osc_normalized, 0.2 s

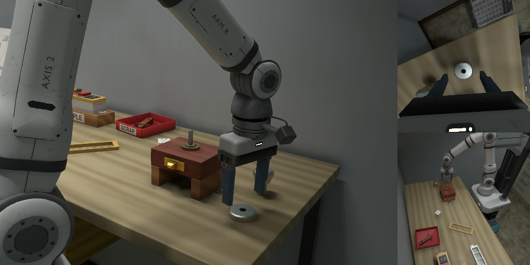R 416 -159 52, 0 2 -100, -95 30 0, 76. Camera -210 -453 393, 80 51 -31, 55 -83 4

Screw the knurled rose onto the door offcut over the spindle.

[-0.003, -0.002, -0.009, -0.004, -0.009, 0.019, -0.38]
